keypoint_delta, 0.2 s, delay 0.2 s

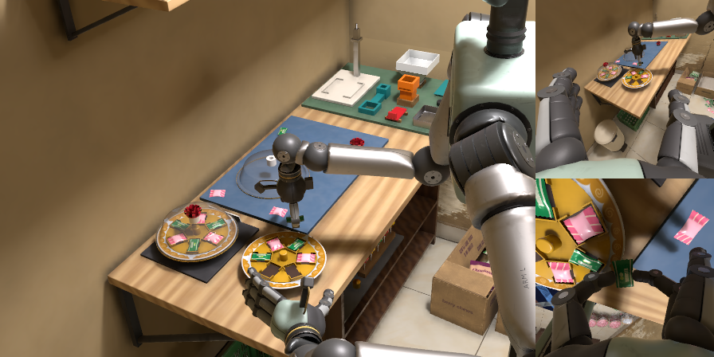R -21 1152 1452, 2 100 3, -6 -3 100, 21, tips 0 -21 129, 23 91 138, 0 17 131, -23 91 138. L -32 879 900, -13 22 97, 95 32 5, 126, tips 0 76 145, 23 -74 147, 0 -74 147, -23 -74 147. Camera 1230, -5 57 82, 100 8 0

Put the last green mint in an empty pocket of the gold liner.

R499498457506499516482501477t500503499i500501499m500496499r500500500 L500500500500500500500500500
